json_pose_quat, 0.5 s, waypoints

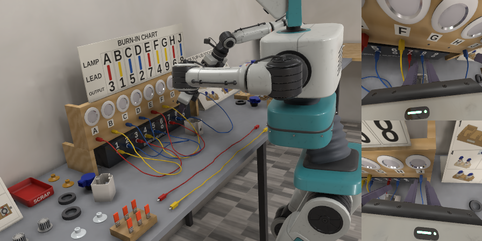R 573 -352 960, 59 0 -81, -23 -96 -17, 26. L 598 -180 883, 53 -39 -76, -7 -91 41, 26. Base. Camera -138 1121 1393, 47 -81 -35, -88 -46 -11
{"right": {"position": [0.573, -0.352, 0.960], "rotation": [0.046, -0.941, 0.138, -0.307], "gripper": 0.026}, "left": {"position": [0.598, -0.180, 0.883], "rotation": [0.212, 0.937, 0.023, 0.277], "gripper": 0.026}, "base": [0.000, 0.000, 0.000]}

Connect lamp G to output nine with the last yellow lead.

{"right": {"position": [0.503, -0.337, 0.954], "rotation": [-0.013, -0.916, 0.270, -0.296]}, "left": {"position": [0.537, -0.107, 0.943], "rotation": [0.149, 0.940, 0.129, 0.280]}}
